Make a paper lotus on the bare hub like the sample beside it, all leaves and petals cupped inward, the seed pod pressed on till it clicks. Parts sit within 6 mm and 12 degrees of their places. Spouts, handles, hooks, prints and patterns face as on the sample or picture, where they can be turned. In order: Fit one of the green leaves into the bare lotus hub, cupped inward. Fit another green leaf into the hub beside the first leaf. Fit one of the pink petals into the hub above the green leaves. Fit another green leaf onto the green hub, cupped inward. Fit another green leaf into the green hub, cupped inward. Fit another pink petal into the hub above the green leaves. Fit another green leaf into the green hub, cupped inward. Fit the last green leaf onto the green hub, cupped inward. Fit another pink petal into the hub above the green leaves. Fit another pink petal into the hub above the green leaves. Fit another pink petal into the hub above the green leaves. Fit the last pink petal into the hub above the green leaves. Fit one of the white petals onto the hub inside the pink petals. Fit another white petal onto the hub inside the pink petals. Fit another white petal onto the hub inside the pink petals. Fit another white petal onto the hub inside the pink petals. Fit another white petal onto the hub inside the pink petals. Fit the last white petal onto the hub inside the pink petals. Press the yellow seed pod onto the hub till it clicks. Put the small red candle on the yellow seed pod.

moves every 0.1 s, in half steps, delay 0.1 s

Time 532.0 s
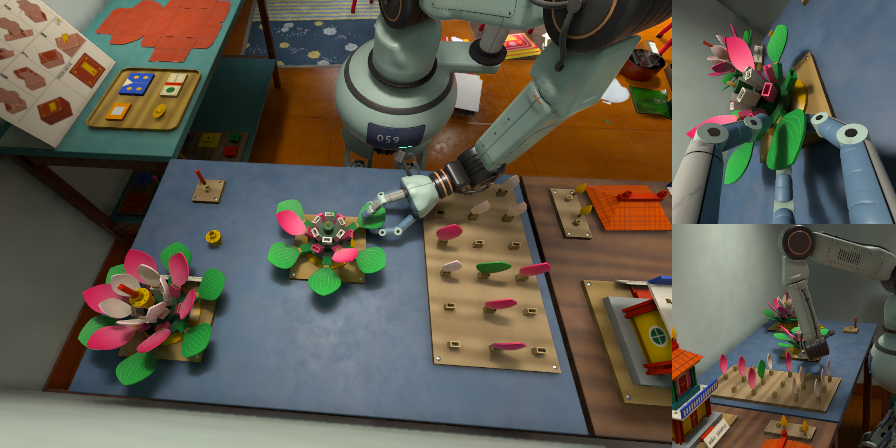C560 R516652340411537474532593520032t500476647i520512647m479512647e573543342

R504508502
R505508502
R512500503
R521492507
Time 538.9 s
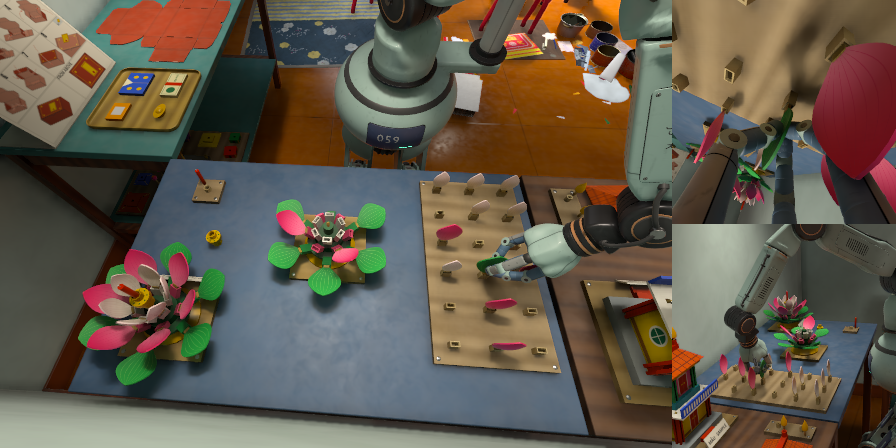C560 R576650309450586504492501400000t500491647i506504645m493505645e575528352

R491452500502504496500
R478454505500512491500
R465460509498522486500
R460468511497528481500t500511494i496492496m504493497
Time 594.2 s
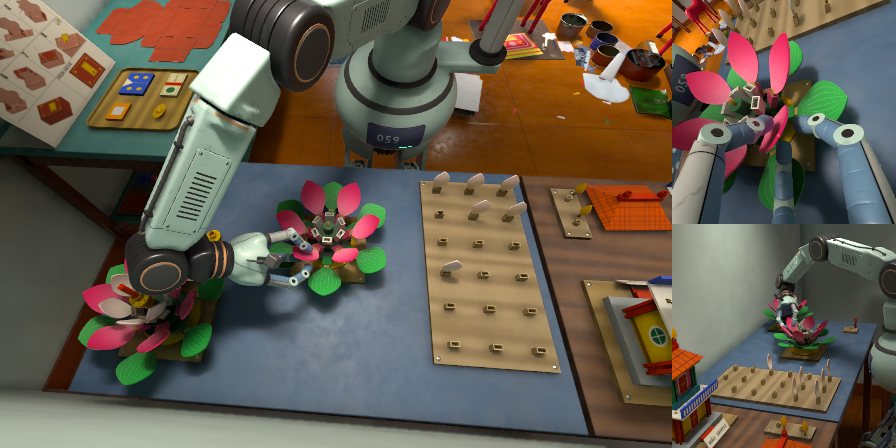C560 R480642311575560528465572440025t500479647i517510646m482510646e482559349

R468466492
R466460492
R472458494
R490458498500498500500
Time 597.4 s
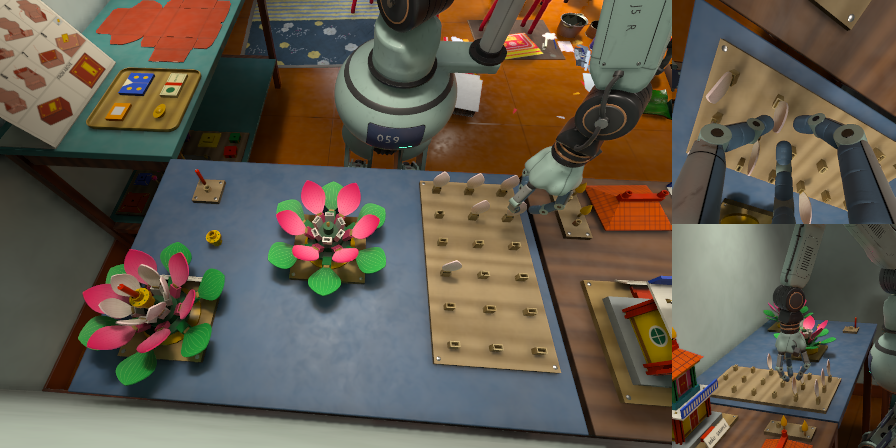C560 R598646342499600501492500400025t500479647i517510646m482510646e570506369

R500538500
R501522498
R500508500
hold
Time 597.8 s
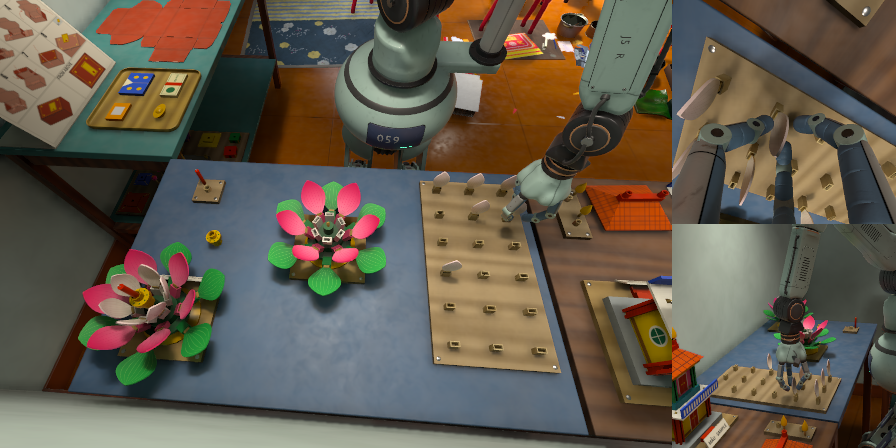C560 R598652342500600501492500400025t500479647i517510646m482510646e572510366

hold
hold
Rt500505500i497498500m504498500
hold
Rt500505500i497498501m504498500
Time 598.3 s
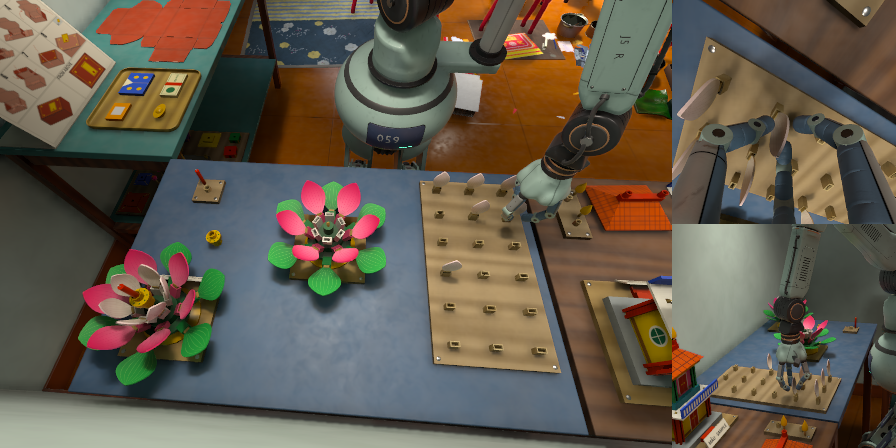C560 R598652342500600500492500400018t500483647i515508646m485508647e572510366

Rt500505500i496498500m504498500
Rt500505500i496498500m504498500
Rt500505500i495498500m504497500
Rt500505500i496498500m504497500
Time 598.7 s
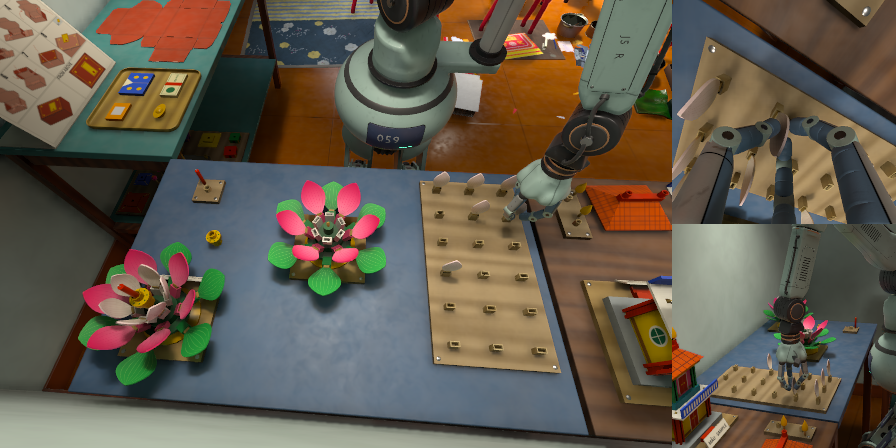C560 R598652342500600500492500400009t500488647i512507647m489506647e572510366

Rt500505500i496498500m504497500
Rt500500499i495497500m501500500
Rt500503498i497498498m503498498
Rt500507496i494496495m507495495
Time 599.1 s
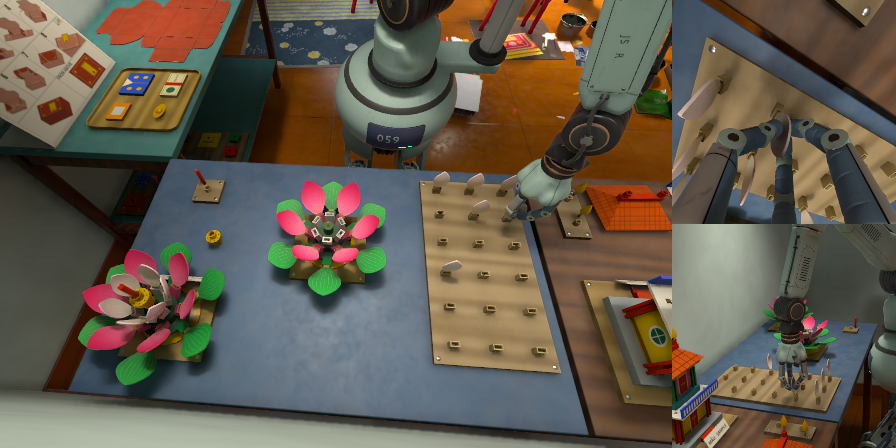C560 R598652343500600500492500400004t500490647i507505647m492505647e572509366

Rt500511495i492494493m510493493
hold
Ri494494496m508494495
R502500501i492494495m509494494
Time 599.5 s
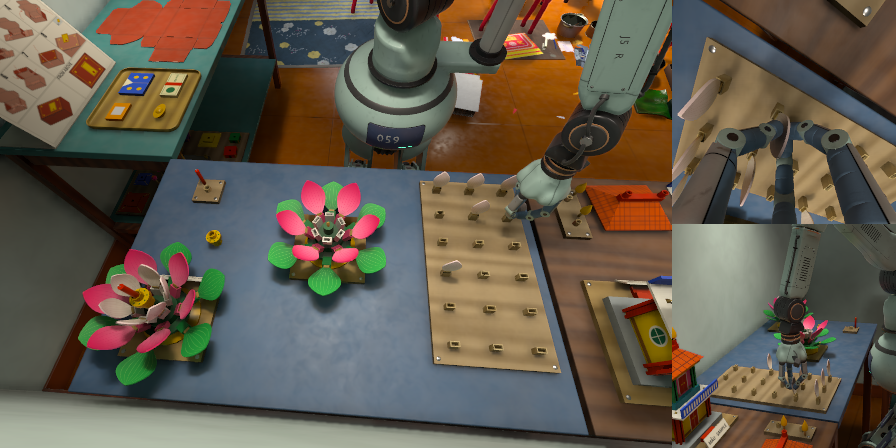C560 R598652343500600501492501400001t500491647i506505645m493505645e572510366

R501498503
Rm509494495
hold
R500494500
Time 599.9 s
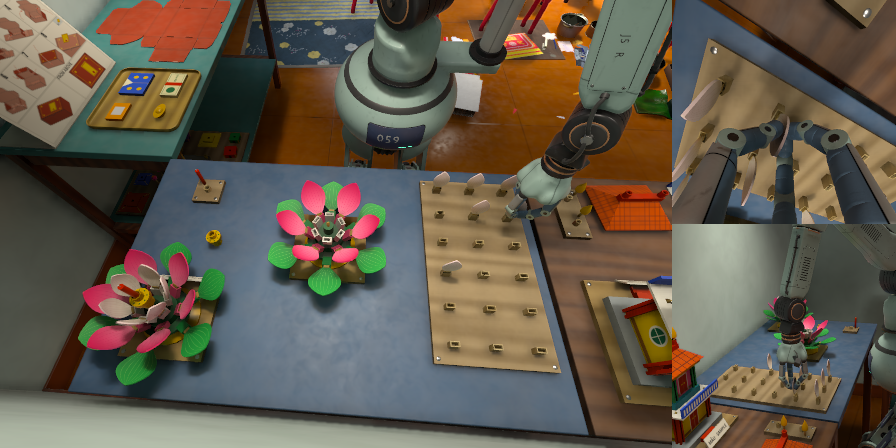C560 R598652343500600500492500400000t500491647i506505645m494505645e572509367

R500486500
R499472502
R496456500
R488448497501492503500
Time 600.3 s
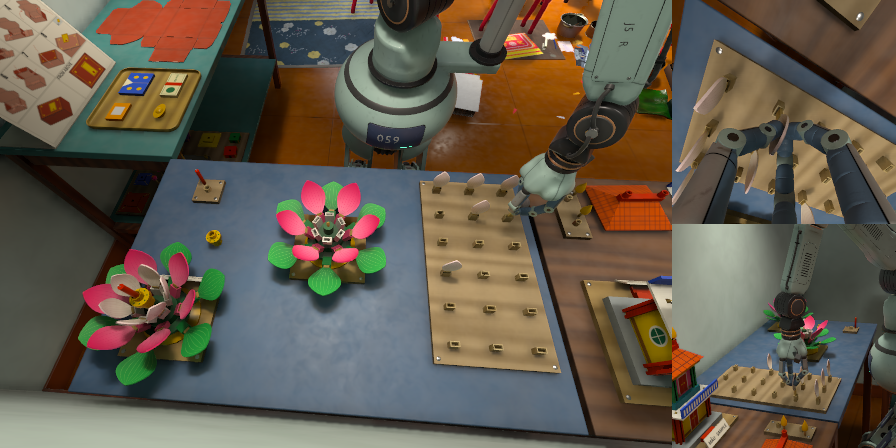C560 R598646343500600500492500400000t500491647i506505645m494505645e569505370

R476446496503482503500
R466450493504474506500
R459456495506468507500
R456462496506464507500
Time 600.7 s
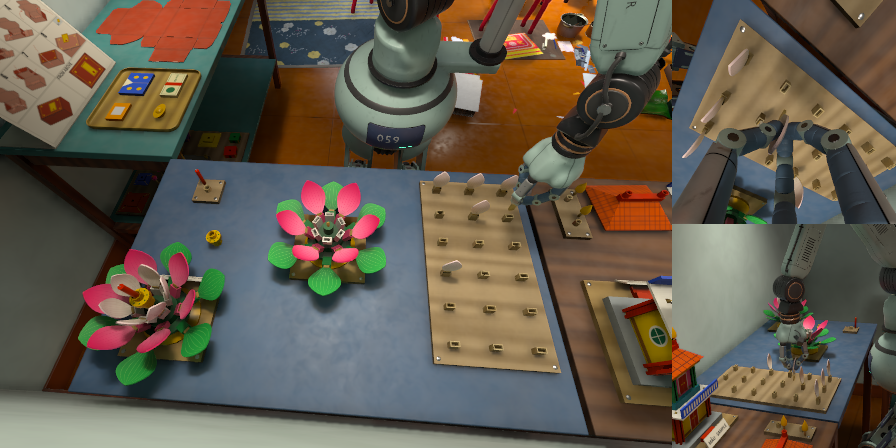C560 R591635342496600502510503401000t500491647i506505645m494505645e562499376

R455466498505464509500
R453472497505464509500
R451476498505464509500
R449478497505464509500
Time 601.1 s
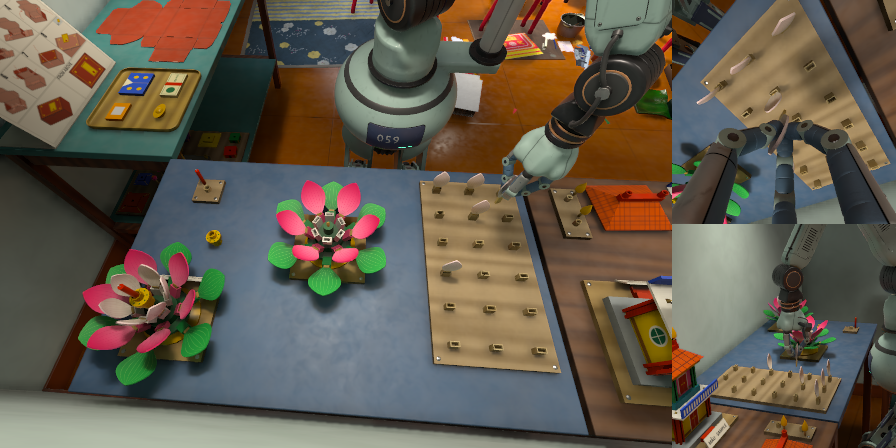C560 R579628341489599504540508409000t500491647i506505645m494505645e557495379

R449478497505464509500
R448482499505464509500
R448484499505464509500
R446486498505464509500
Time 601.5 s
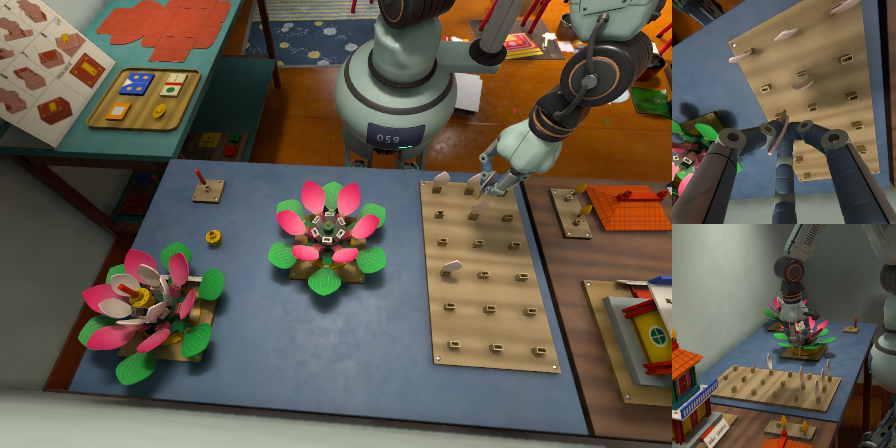C560 R569624341484599504560513421000t500491647i506505645m494505645e552493382

R445488500505462509500
R444490499505462509500
R445492500505464509500
R446492498505464509500
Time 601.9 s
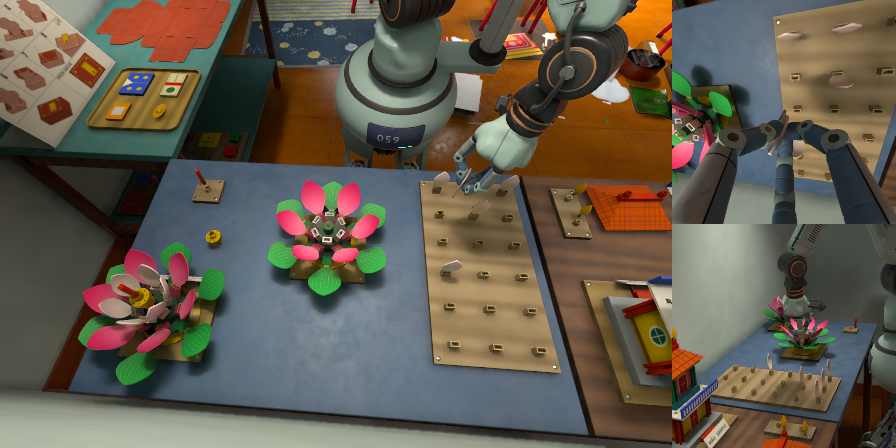C560 R557622341477597502578520441000t500491647i506505645m494505645e548491385

R444494497505464509500
R444496499505464509500
R444496497505464509500
R446498498505464509500
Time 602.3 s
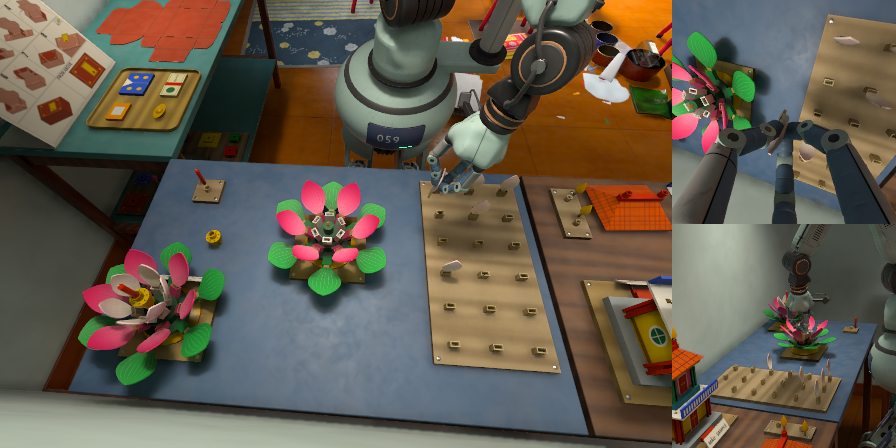C560 R545621340472596499590526465000t500491647i506505645m494505645e544490388

R444500499505464509500
R444500497505464509500
R443502496505464509500
R444504497505464509500
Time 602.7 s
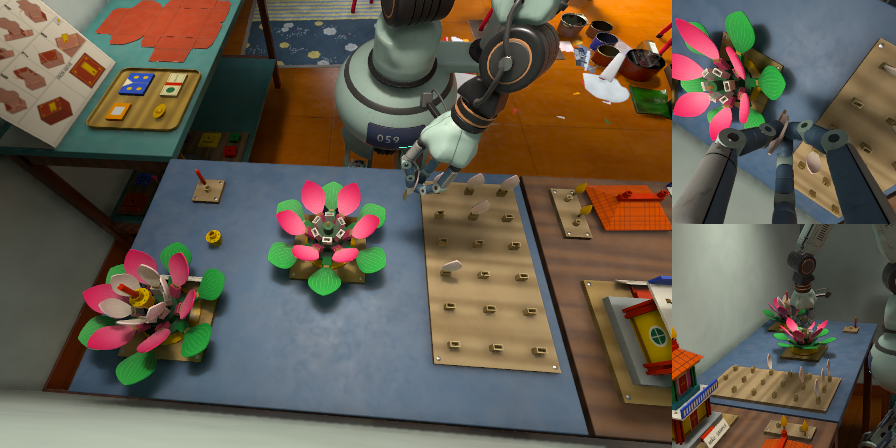C560 R533621340468594495594532492000t500491647i506505645m494505645e541489389

R444504497505464509500
R445506495503464508500
R443508494505464509500
R446510493505464509500
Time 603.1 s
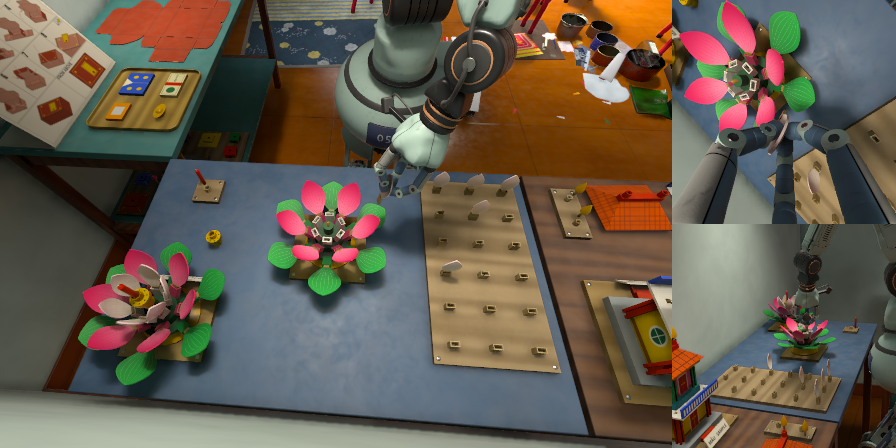C560 R520622339465593489591537519000t500491647i506505645m494505645e538489389

R444512493505464509500
R447514492504470506500
R452518490502480505500
R463520490500488504500
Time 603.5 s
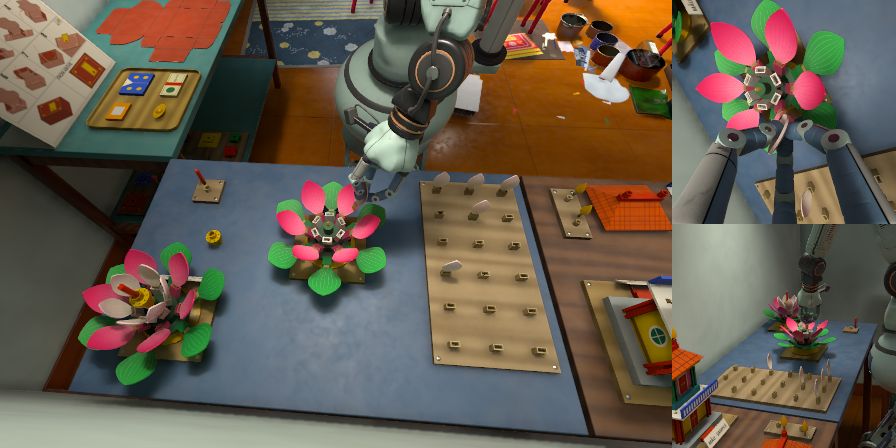C560 R509626337464592484583539539000t500491647i506505645m494505645e535490385

R477520492
R491514496
R499506497500500500500
hold
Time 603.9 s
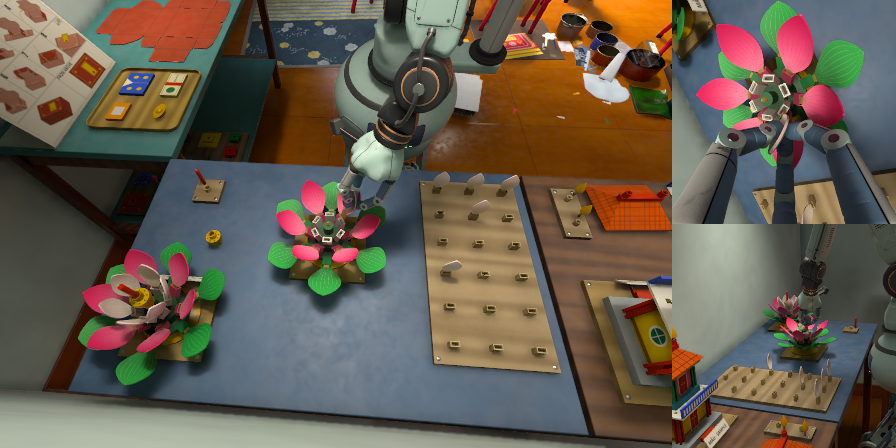C560 R506629336464592483582540542000t500491647i506505645m494505645e534492382

R500500500
hold
hold
R499504497497504501500
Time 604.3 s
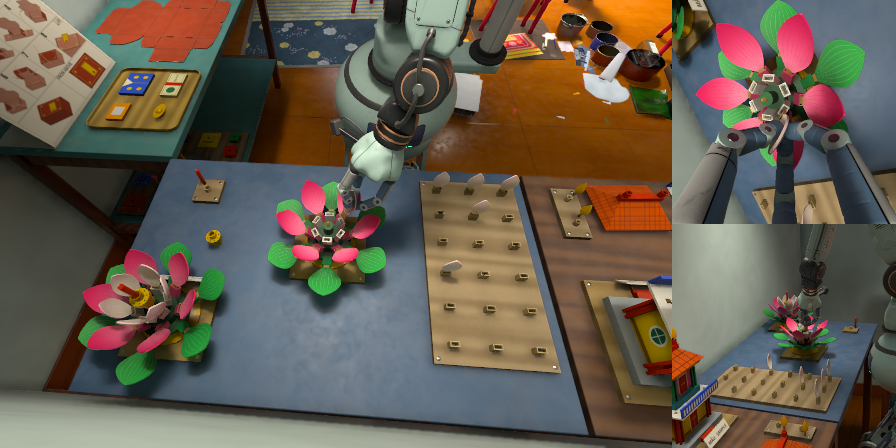C560 R506629336464592483582540541000t500491647i506505645m494505645e534492382

R497510497496506500500
R497514497
R496514498
R496516498
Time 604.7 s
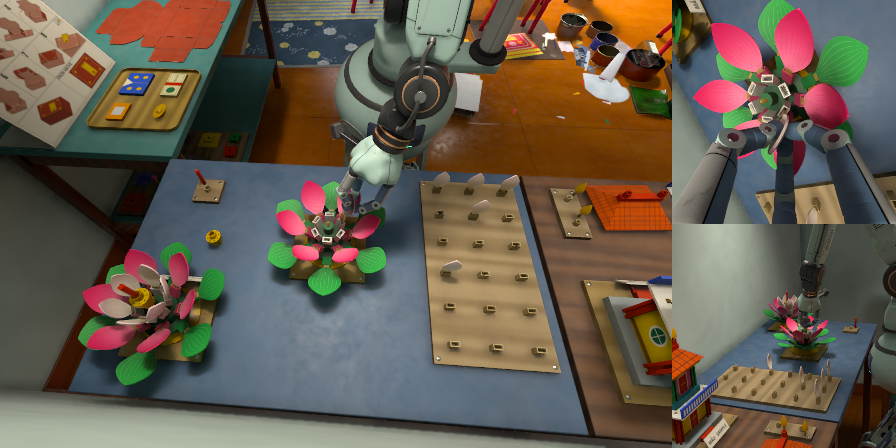C560 R505632335463591482583541539000t500491647i506505645m494505645e533494379

R496516498
R495516498
R495514498
R498510499
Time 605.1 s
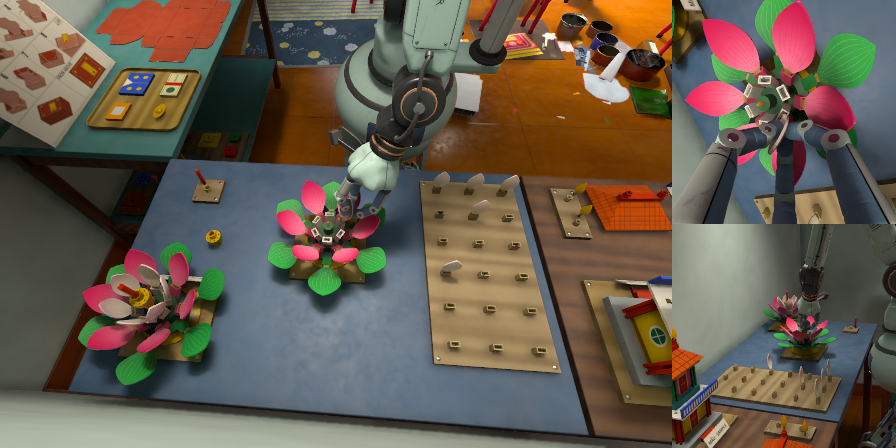C560 R504635335463591482583541539000t500491647i506505645m494505645e532496375

R500504500
hold
hold
Rt500505498i496497498m504497498
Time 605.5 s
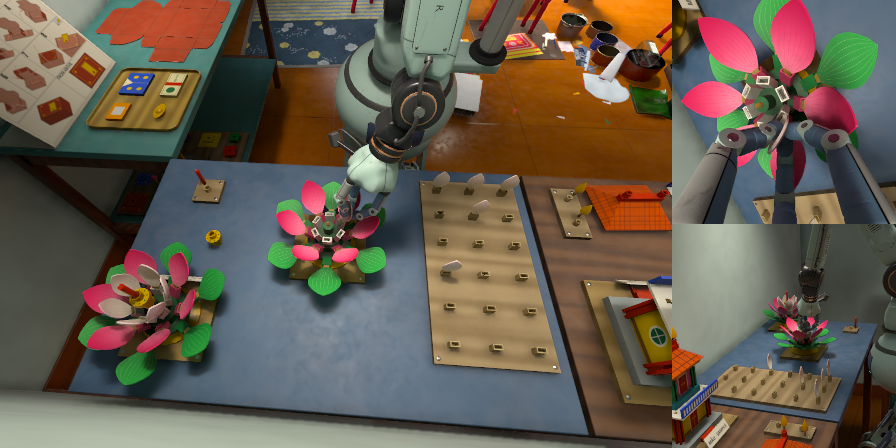C560 R505635335463591482583541539000t500491647i506505645m494505645e532496374

R502502501t500501500i499500500m501500500
R505502502t500498500i502501500m498501500
R505502502t500496500i504502500m496502500
R505492502t500489499i509505500m491504500
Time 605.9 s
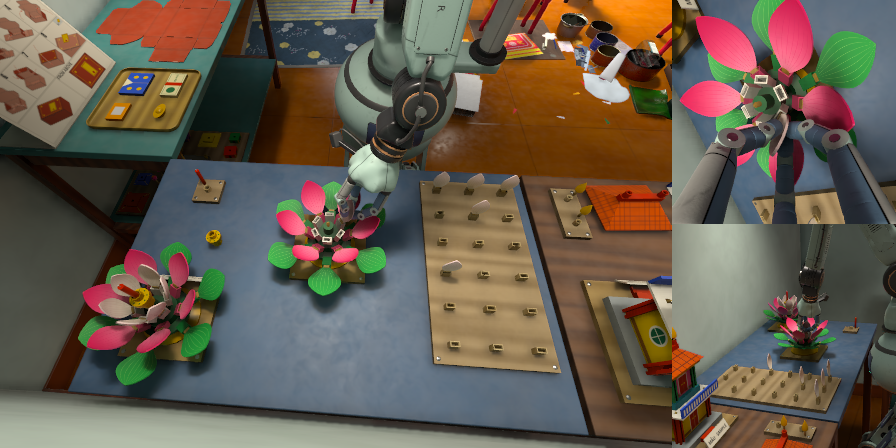C560 R505636335463591482583541539005t500488647i508506645m492506646e532496374

R505478502t500489499m491504501
R508460506t500493500i507503501
R512448508t500499500
R518440508500498500500m498501500
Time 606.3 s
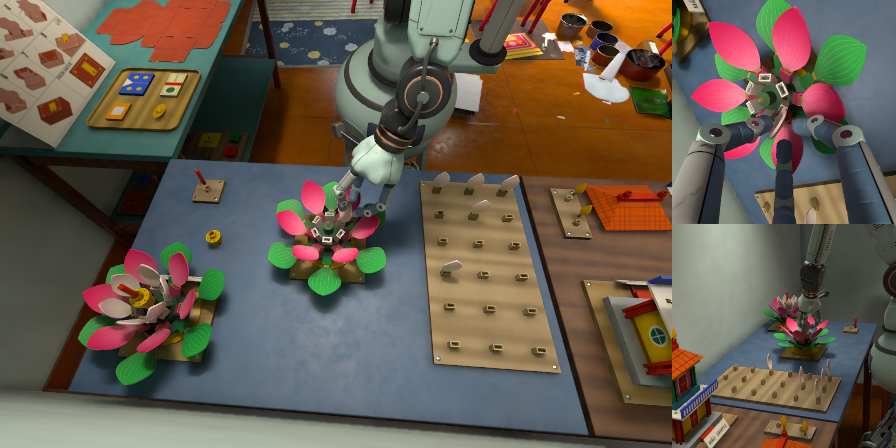C560 R508626336463591482583541539024t500479647i516510646m484510647e534491383

R528440510504496502500
R547446517508488501500i501500501
R567454521515478500500
R584466527519472502500
